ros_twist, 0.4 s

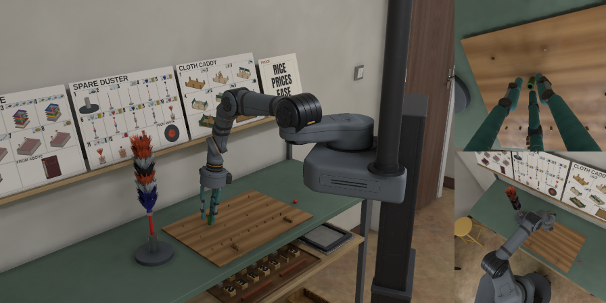R 598 -104 47, 12 10 -99, 14 -99 -8, 32. Base. Camera -136 1270 888, 40 -85 -35, -91 -41 -4

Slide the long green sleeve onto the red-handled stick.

twist: {linear: {x: 0.000, y: -0.002, z: 0.000}, angular: {x: 0.00, y: 0.00, z: 0.00}}
gripper: {position: 0.013}
cmd_vel: {linear: {x: 0.000, y: 0.000}, angular: {z: 0.000}}
